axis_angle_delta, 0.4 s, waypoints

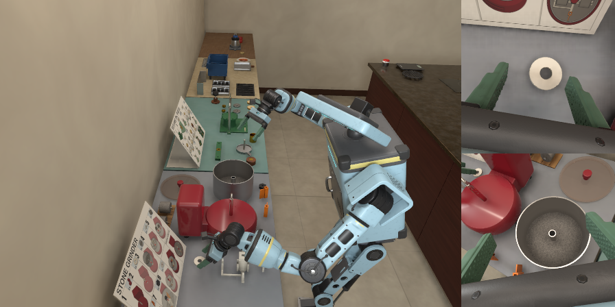R 481 -260 343, 56 44 -70, 62 -79 0, 110. L 653 267 47, 59 -9 -80, -16 -99 0, 70. Base. Camera 535 1208 1197, 1 -83 -56, -100 -3 2

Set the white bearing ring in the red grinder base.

right position: 0.0 0.0 0.0
left position: 1.6 -1.6 -2.9; rotation: 0.13 0.03 0.99 0.5
base: 0.0 0.0 0.0
